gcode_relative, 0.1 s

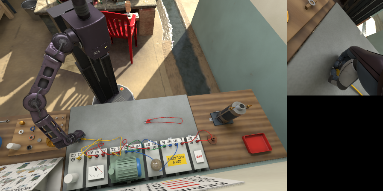R 335 -428 0, 26 -8 -96, -64 73 -24, 2, tips 15 28 90, 15 48 91, 5 37 63, -9 34 55, -18 33 50. Base. Camera 738 -250 1026, -32 33 -89, 67 74 3

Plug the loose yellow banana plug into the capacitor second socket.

G91 G1 X0.0 Y0.0 Z0.0 A0.0 B0.0 C0.0 S0.0
M100 (thumb) 0.0 3.1 0.0
M100 (index) 0.9 -4.1 -0.4
